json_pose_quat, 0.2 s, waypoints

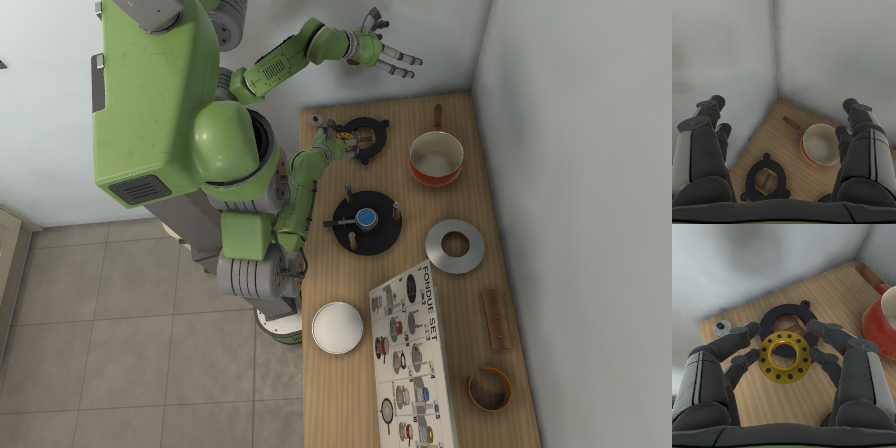R 285 165 906, 50 63 -60, 78 -62 0, 51, tips 18 -34 146, 18 34 147, -18 38 147, -18 -38 147. L 457 200 1163, 79 21 -58, 26 -97 0, 126, tips 18 74 147, 18 -74 147, -18 -74 147, -18 74 147. Base. Camera 207 -603 2040, -1 40 -91, 96 -24 -11
{"right": {"position": [0.285, 0.165, 0.906], "rotation": [0.196, -0.805, -0.387, -0.404], "gripper": 0.051, "thumb": [0.018, -0.034, 0.146], "index": [0.018, 0.034, 0.147], "middle": [-0.018, 0.038, 0.147], "ring": [-0.018, -0.038, 0.147]}, "left": {"position": [0.457, 0.200, 1.163], "rotation": [0.059, -0.880, -0.118, -0.457], "gripper": 0.126, "thumb": [0.018, 0.074, 0.147], "index": [0.018, -0.074, 0.147], "middle": [-0.018, -0.074, 0.147], "ring": [-0.018, 0.074, 0.147]}, "base": [0.000, 0.000, 0.000]}

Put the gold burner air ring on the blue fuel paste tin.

{"right": {"position": [0.306, 0.119, 0.927], "rotation": [0.171, -0.824, -0.342, -0.418], "middle": [-0.018, 0.016, 0.143], "ring": [-0.018, -0.016, 0.142]}, "left": {"rotation": [0.060, -0.879, -0.118, -0.457]}}
